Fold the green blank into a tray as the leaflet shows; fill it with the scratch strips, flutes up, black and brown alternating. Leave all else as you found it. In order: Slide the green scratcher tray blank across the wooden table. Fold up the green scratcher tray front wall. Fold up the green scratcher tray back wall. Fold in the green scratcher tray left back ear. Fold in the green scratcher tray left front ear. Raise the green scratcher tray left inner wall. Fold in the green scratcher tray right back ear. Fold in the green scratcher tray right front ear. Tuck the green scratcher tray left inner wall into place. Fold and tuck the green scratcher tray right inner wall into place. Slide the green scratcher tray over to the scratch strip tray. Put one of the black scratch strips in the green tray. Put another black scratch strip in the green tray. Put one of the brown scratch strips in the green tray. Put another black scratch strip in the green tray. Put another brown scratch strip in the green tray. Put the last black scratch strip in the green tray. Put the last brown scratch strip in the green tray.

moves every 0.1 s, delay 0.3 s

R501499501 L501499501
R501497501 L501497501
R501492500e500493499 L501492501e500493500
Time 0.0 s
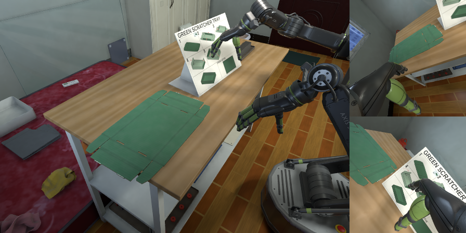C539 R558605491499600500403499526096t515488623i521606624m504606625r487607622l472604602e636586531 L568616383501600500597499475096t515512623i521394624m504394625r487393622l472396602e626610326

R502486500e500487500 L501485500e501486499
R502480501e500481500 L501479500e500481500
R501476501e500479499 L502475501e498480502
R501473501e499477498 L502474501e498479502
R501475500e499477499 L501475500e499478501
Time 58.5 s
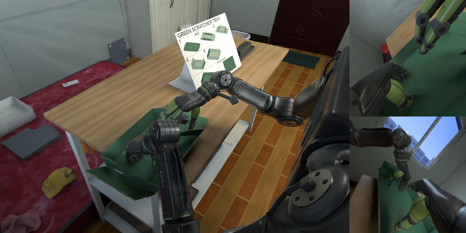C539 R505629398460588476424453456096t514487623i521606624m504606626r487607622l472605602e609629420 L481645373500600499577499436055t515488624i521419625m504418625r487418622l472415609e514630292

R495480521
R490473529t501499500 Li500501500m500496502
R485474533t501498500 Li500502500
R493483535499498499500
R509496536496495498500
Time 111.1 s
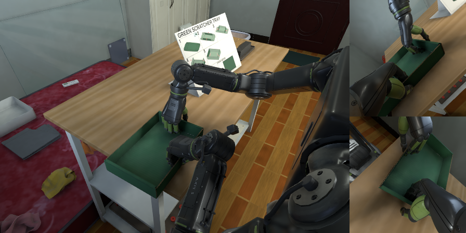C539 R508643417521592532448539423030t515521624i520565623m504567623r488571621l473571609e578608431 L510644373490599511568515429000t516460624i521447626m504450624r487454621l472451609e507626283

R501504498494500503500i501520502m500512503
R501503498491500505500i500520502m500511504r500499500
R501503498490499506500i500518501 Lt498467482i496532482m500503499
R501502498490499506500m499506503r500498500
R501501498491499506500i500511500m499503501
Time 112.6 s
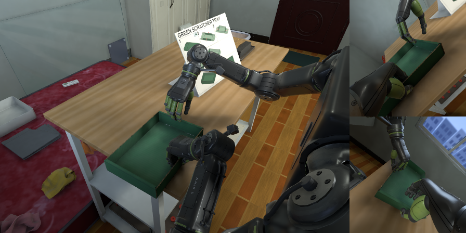C539 R509629417494599491445489417037t515521624i521573625m504573626r488573622l473574609e591611435 L510644373490599511568515429000t516460624i521447626m504450625r487454621l472451609e507626283

R504516503491501506500
R501513500497500503500
R500510499
R500514499
R500514499m499499501
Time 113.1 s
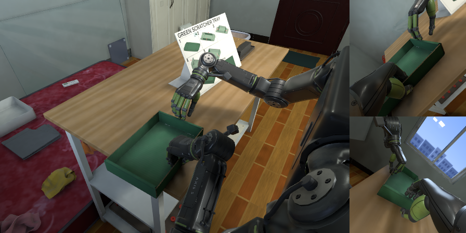C539 R512634422479593469447463423037t515521624i521572625m504573626r488573622l473574609e599617432 L510644373490599511568515429000t516460624i521447626m504450625r487454621l472451609e507626283

R500513499501500497500m499498502
R500506499m499497502
R500496499
R500486499m499496502
R500478499
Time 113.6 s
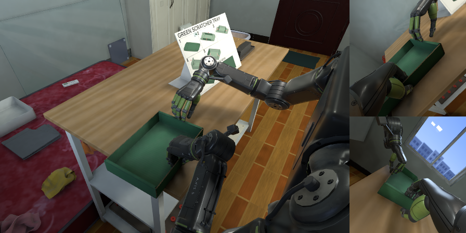C539 R512635422476592468449460424038t515521624i521573625m504575624r488573622l473574609e599618431 L510644373489599511568515429000t516460623i521447626m504450625r487454621l472451609e507626283

R501475505506500499500m500500499 L501503499
R503477513513501499500m501501499 L501500499
R506479518517502500500 L501498499
R508480519518502500500 L501495499
R511482520519501501500 L501495499r501504497
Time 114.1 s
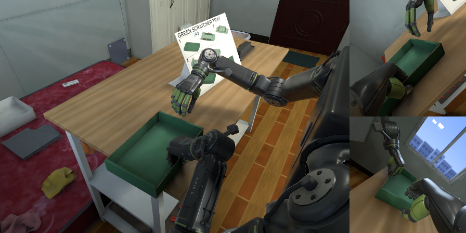C539 R512628423479593471448465422036t515521624i521572625m503571626r488573622l473574609e598615434 L510644373490599511568515429000t516460624i521447626m504450625r487454621l472451609e507626283

R514484522519501502500
R515488520516501503500
R512491515512500503500 L500498500
R508494509507500501500
hold
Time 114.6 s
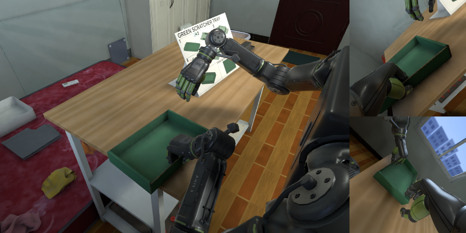C539 R517618436477597505446491416036t515521624i521572625m504572625r488573622l473574609e603606442 L510643373490599510568514428000t515461624i521449626m504449625r487451622l472451609e507626283

Lt500466482i496530483r502506497l501502499
hold
hold
B498496500
B492486500
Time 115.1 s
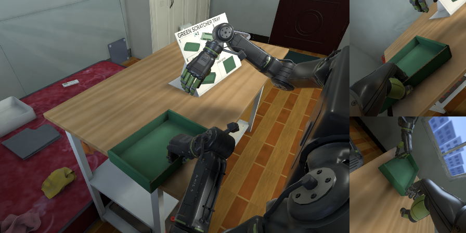C539 R520616441474595516445500416036t515521624i521572625m504572625r488573622l473574609e607604444 L510643373490599510568514428000t515461624i521449626m504449625r487451622l472451609e507626284

B485473500
R505499502500500501500 L505498501 B479462501
R506499503 B475453501
B473449500
B473450500
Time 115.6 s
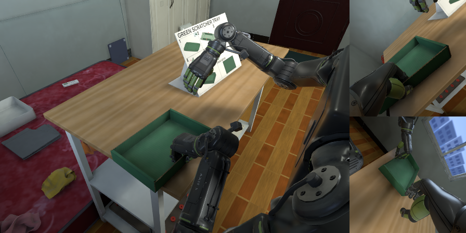C539 R525616443475595517446500416036t515521624i521572625m504572625r488573622l473574609e613604447 L515643376491599510568514428000t515461624i521449626m504450625r487452622l472452609e513626287

B475455501
B480463501
B486474500
B493487500
Lt501466482 B497492500
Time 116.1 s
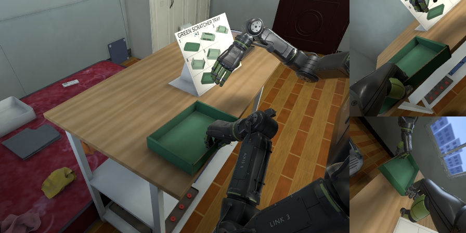C539 R552616459474595516446499416036t515521624i521572625m504572625r488573622l473574609e638604461 L543643391490599510568514428000t515461624i521449626m504450625r487452622l472452609e539626301

B495484500
B491470500
B488459500
B486453500
B486456500
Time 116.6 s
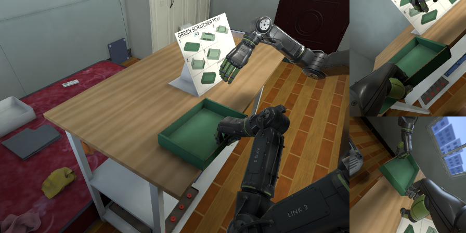C539 R559615463474595517446500416036t515521624i521572625m504572625r488573622l473574609e647604467 L550643395491599510569514429000t515461624i521449626m504450625r487452622l472452609e548626306

B489464501
B493478501
B498492500
B500497499
B501494500
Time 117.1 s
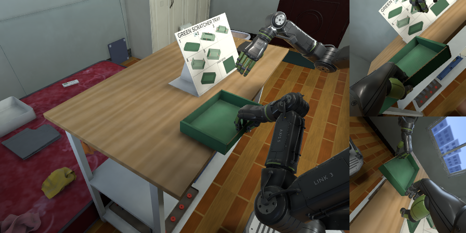C539 R580616481473595516446499416036t515521624i521572625m504572625r488573622l473574609e665604482 L570643413490599509568514428000t515461624i521449626m504450625r487452622l472452609e566626322

B500487500
Lt502466483r501506497l499500500 B500481500
B500476500
B500472500
B500468500
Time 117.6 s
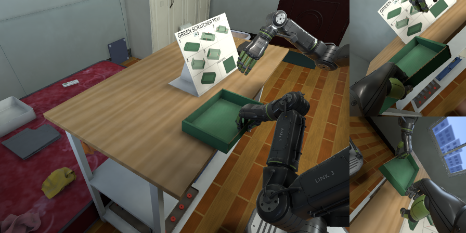C539 R581615483474595517446500416036t515521624i521572625m504572625r488573622l473574609e668604486 L571643415491599510569514429000t515461624i521449626m504450625r487452622l472452609e569626326

B500464500
B500459500
Lt502466482r502507497l501501500 B499455500
B499452500
B500449500
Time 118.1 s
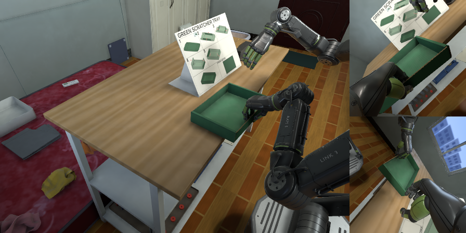C539 R590616497474595516446500416036t515521624i521572625m504572625r488573622l473574609e677604500 L581643429490599510569514428000t515461624i521449626m504450625r487452622l471451609e578626340

B500445500
B500443500
B500441500
B500438500
B500437500
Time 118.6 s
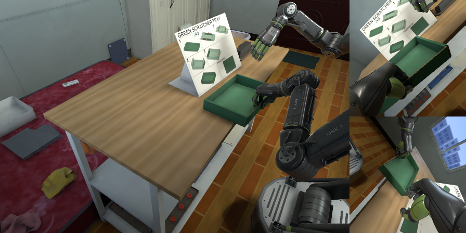C539 R605616520474595516446500416036t515521624i521572625m504572625r488573622l473574609e692604523 L595643452490599510569514428000t515461624i521449626m504450625r487452622l472452609e593626362

B500436500
B500435500
B500434500
B499434500
B499435499
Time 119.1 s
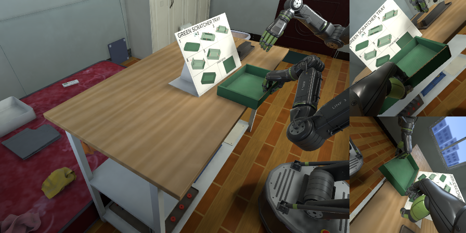C539 R623616549474595516446499416036t515521624i521572625m504572625r488573622l473574609e710604551 L614643481490599510568514428000t515461624i521449626m504450625r487452622l472452609e611626391

B500436499
B500437500
B500438500
B500441500
Lr502507496 B500442500
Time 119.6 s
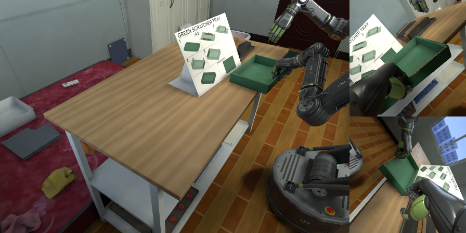C539 R643616579474595516446499416036t515521624i521572625m504572625r488573622l473574609e730604581 L633643511490599510568514428000t515461624i521449626m504450625r487452622l472452609e630626421

B500445500
B500447500
B500451500
B500454500
B500459500
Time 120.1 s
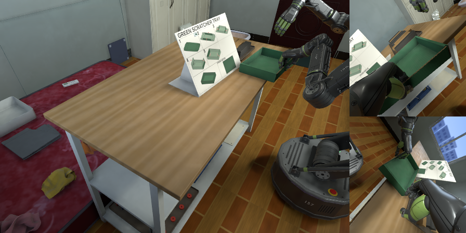C539 R660616606474595516446499416036t515521624i521572625m504572625r488573622l473574609e747604609 L651643538490599510568514428000t515461624i521449626m504450625r487453622l472452609e647626449

B499463500
B499468500
B500471500
B500476500
B500481500
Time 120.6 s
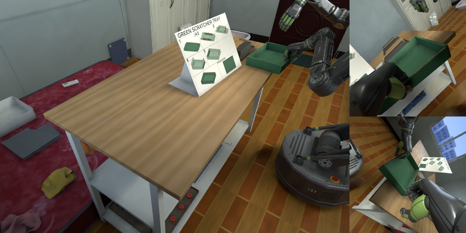C539 R674616627474595516446499416036t515521624i521572625m504572625r488573622l473574609e760604629 L664643559490599510568514428000t515461624i521449626m504450625r487453622l472452609e661626469

B500486500
B500491500
B500496500
hold
hold
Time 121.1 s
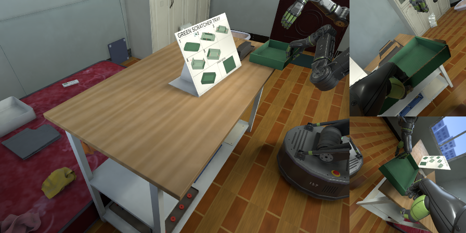C539 R680616637474595516446499416036t515521624i521572625m504572625r488573622l473574609e767604639 L671643569490599510568514428000t515461624i521449626m504450625r487453622l472452609e667626479

hold
hold
L498499501500499500500
L495499501500498500500t503465482m501503499r502508496
L491499503500497500500
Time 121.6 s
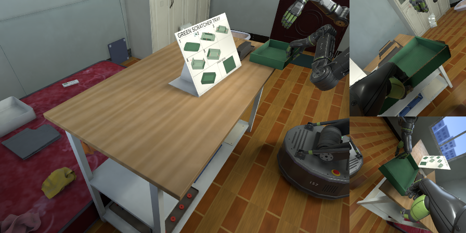C539 R681616637474595516446500416036t515521624i521572625m504572625r488573622l473574609e767604640 L671643570490599510568514428000t515461624i521449626m504450625r487453622l472452609e668626480

L489500504500496500500
L488500504501496500500
L488499504501496500500
L490499503500497501500
L493499502500498501500
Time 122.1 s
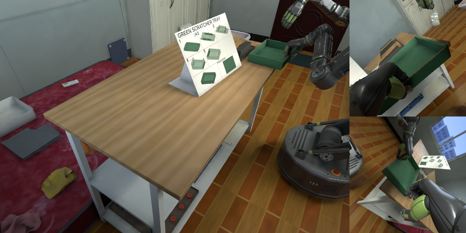C539 R681616638474595516446499416036t515521624i521572625m504572625r488573622l473574609e767604640 L667643571490599509571513431000t515461624i521449626m504450625r486453622l472452609e667625482

L497499501
hold
hold
hold
Lt500481493i498516493m500501499r502504498
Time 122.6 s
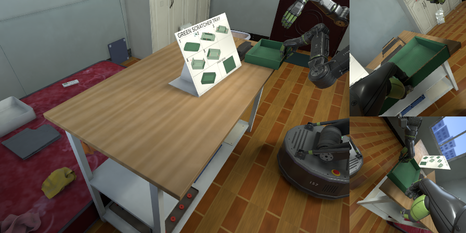C539 R681616638474595516446499416036t515521624i521572625m504572625r488573622l473574609e767604640 L663643573489599509574514435000t515461624i521449626m504450625r486453622l472452609e667625483

Lt499500500i500501500m500501500r500501500
Lt500502500i500498500m500498500r500498500l500498500
Lt500504500i500496500m500496500r499495500l499496500
Lt500509499i500488499m500490500r500485499l499488501
Lt500522499i501474498m500482500r499472501l499474501
Lt500516499i500479499m500486499r501479500l500477500
Lt500509500i500488500m500485500l501485499
Lm500492500r502497499l502494499
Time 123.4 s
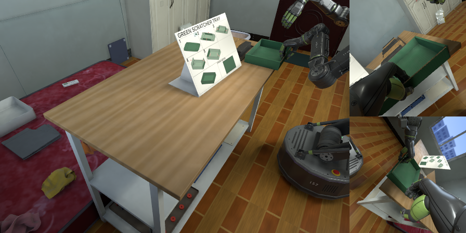C539 R681616638474595516446499416036t515521624i521572625m504572625r488573622l473574609e767604640 L663643574489599509574514435006t515466624i521445626m504446625r485447622l471448609e667625483

hold
hold
Li500501500l500499500
hold
hold
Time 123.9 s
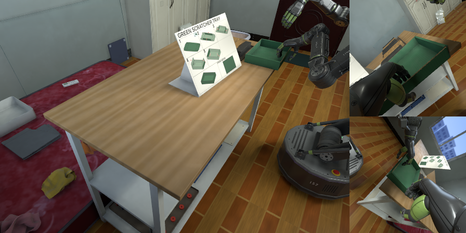C539 R681616638474595516446499416036t515521624i521572625m504572625r488573622l473574609e767604640 L663643574489599509574514435041t515481624i521425625m504426625r487426622l473424609e667625483

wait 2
R502498499500501500500 L500493499
R506498501499503500500 L500482498
R511498503498505500500 L500468498500501500500
R516498505496507500500 L499456498499504500500e484485516
R519497507496508499500 L494459498499509501500e480481510
R519497508496509499500 L489475496498514503500
R519497506496509500500 L486487495498517504500
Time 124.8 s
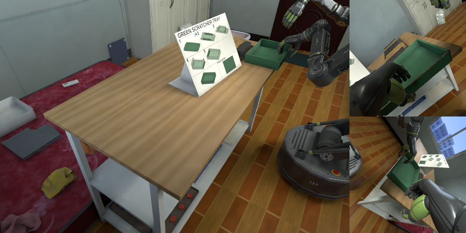C539 R683615639475595516442498418036t515521624i521572625m504572625r488573622l473574609e770604640 L662636573489599509574514434040t515481624i521426625m504426625r487426622l473423609e665624486

R519497506496509500500 L485491495498518505500
R519497507496509499500 L485492495498519505500
R519497508496509499500 L486493495498519504500
R519497507496508499500 L486493495498518504500
R519497506496508499500 L486492495498518505500
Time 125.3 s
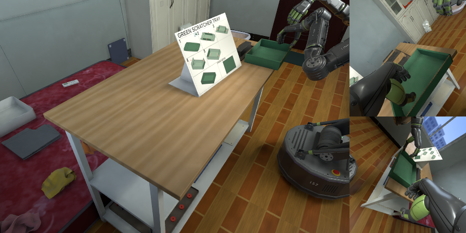C539 R694615643477597512430492429036t515521624i521572625m504572625r488573622l473574609e782604640 L656623572486599508554515417040t515481624i521426625m504426625r487426622l473423609e656615483

R519498507496509499500 L485492495498518505500
R520498507496509500500 L486493495498519504500
R519497507496509500500 L486493495497519504500
R519497507496509499500 L486492495498519504500
R519498507496508499500 L486492495498518504500
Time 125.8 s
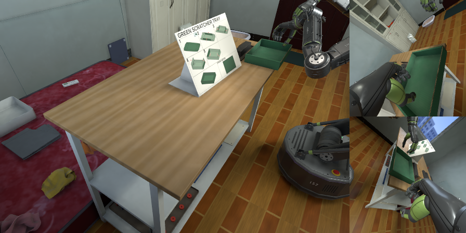C539 R704614648480598507419488443036t515521624i521572625m504572625r488573622l473574609e794602639 L648620570480598509521514403040t515481624i521426625m504426625r487426622l473423609e650607474

R519498507496508499500e513503492 L486493495498518504500
R519497507496509499500 L486493495498519505500
R519497506496509499500 L486493494498519505500
R519497506496508499500 L486493495497518504500
R519497507496508499500 L486493495497518504500
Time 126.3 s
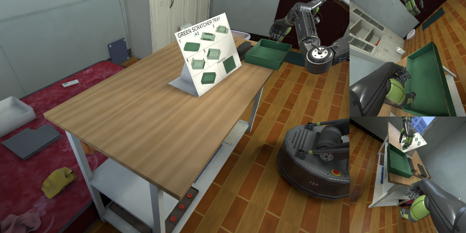C539 R715613652482598502411484458036t515521624i521572625m504572625r488573622l473574609e804602635 L640616567477597512486509401040t515481624i521426625m504426625r487426622l473423609e646599469

R517498506496508499500 L488494495498517504500
R514498504497506500500 L491495496499513503500
R509498502498504500500 L494496497499508502500
hold
hold
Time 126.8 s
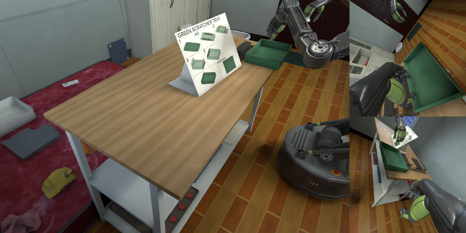C539 R725612657483598497405483475036t515521624i521572625m504572625r488573622l473574609e810604631 L632613565475595516453502412040t515481624i521426625m504426625r487426622l473423609e643593470

hold
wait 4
L501500498
hold
L500499498
hold
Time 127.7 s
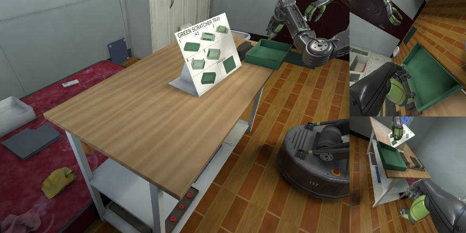C539 R727612657483598496404482478036t515521624i521572625m504572625r488573622l473574609e811604630 L631612565474595516447500415040t515481624i521426625m504426625r487426622l473423609e643592471

Li499498501
Lt499507502i498491502m500508497r500505498l500501500
Lt499518501i496480501m500522480r501519487l502515496
Lt500526499i495474498m501529460r502534464l506533481
Lt501524497i496478496m502521455r503529455l507536460
Lr501515463l503522457
Lm501502490l501505472
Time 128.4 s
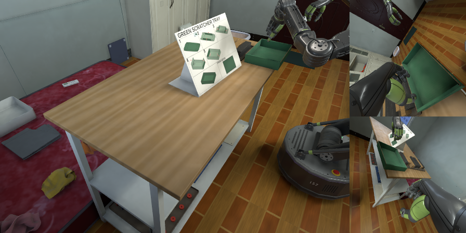C539 R727612657483598496404482478036t515521624i521572625m504572625r488573622l473574609e811604630 L631612565474595516447500415047t515488626i520416627m504435620r487433618l473427609e643592470

Lm500500496r500500494l500500490
Lt500501500m500500498r501500498l501500498
Lr501500498l500500498
Lr500500498l501500498
Lr500500498l500500498
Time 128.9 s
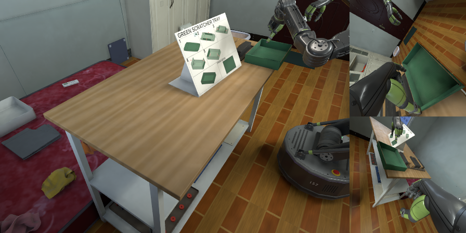C539 R727612657483598496404482478036t515521624i521572625m504572625r488573622l473574609e811604630 L631612565474595516447500415072t515512623i516394623m506456575r490461570l479462563e643592470

Lr500500498
hold
Lr500499499l500499499
hold
Lr500499499
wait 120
B500498502
B500494507
B500489513
B500484519
B499479524
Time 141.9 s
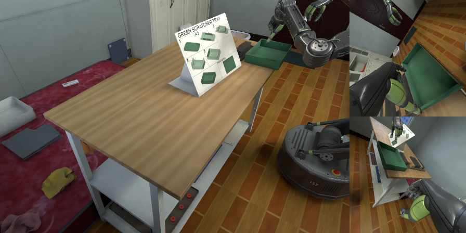C539 R726612658483598496404482478036t515521624i521572625m504572625r488573622l473574609e811604630 L631612564474595516447500415072t515512623i516394623m506456574r490460566l479461559e643592470

B499474529
B500470534
B500466539
B500462544
B500459548
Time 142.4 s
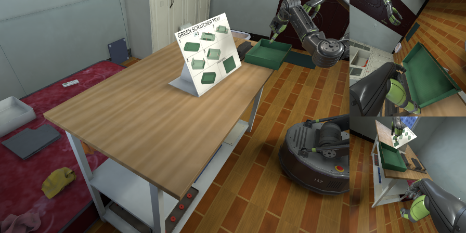C539 R721612664483598494406482469036t515521624i521572625m504572625r488573622l473574609e807604642 L633612562473595514455500411072t515512623i516394623m506456574r490460566l479461559e652592470

B501454553
B501451556
B501448560
B501445564
B501443566
